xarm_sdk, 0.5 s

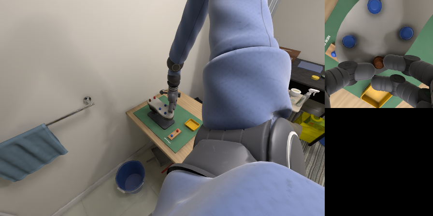R 503 -640 164, 0 0 -100, 46 -89 0, 2, tips 0 -17 160, 15 15 161, -15 0 155. Base. Head -50 44. Camera 107 -71 849, 46 -55 -70, -76 -65 0
arm.set_servo_cartesian([502.6, -640.3, 164.2, -180.0, -0.1, 27.2])
arm.set_gripper_position(10)
arm.move_thumb(0.0, -16.8, 160.0)
arm.move_index(15.2, 15.2, 161.5)
arm.move_middle(-15.2, -0.3, 155.2)
base.move(0.0, 0.0, 0.0)
head.move(-49.7, 43.9)

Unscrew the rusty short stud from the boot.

arm.set_servo_cartesian([504.2, -640.8, 162.9, -180.1, -0.1, 26.7])
arm.set_gripper_position(116)
arm.move_thumb(0.0, -24.6, 159.1)
arm.move_index(15.2, 20.6, 160.5)
arm.move_middle(-15.2, 17.0, 159.1)
base.move(0.2, 0.0, 0.0)
